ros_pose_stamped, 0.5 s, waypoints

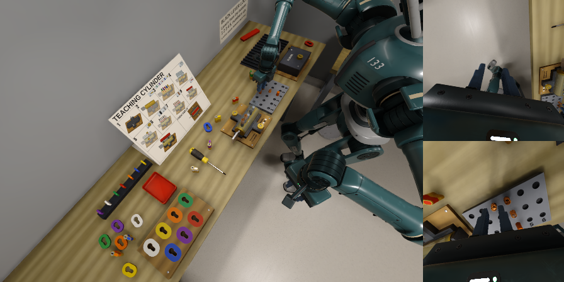R 400 -151 56, 0 0 -100, -71 -70 0, 21. L 351 421 216, 0 0 -100, 50 -86 0, 36. Base. Camera 556 572 823, 9 -46 -88, -100 -7 -7
right_pose: {position: {x: 0.4005, y: -0.1509, z: 0.0559}, orientation: {x: 0.923, y: -0.386, z: 0.002, w: 0.000}}
right_gripper: {position: 0.0213}
left_pose: {position: {x: 0.3514, y: 0.4209, z: 0.2159}, orientation: {x: -0.965, y: -0.261, z: 0.001, w: 0.001}}
left_gripper: {position: 0.0362}
base: {forward: 0.0000, left: 0.0000, turn_left: 0.000}

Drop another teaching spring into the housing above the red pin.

right_pose: {position: {x: 0.3991, y: -0.1508, z: 0.0368}, orientation: {x: 0.923, y: -0.386, z: 0.002, w: 0.000}}
left_pose: {position: {x: 0.3512, y: 0.4206, z: 0.2155}, orientation: {x: -0.965, y: -0.261, z: 0.001, w: 0.002}}
base: {forward: 0.0001, left: 0.0002, turn_left: 0.000}
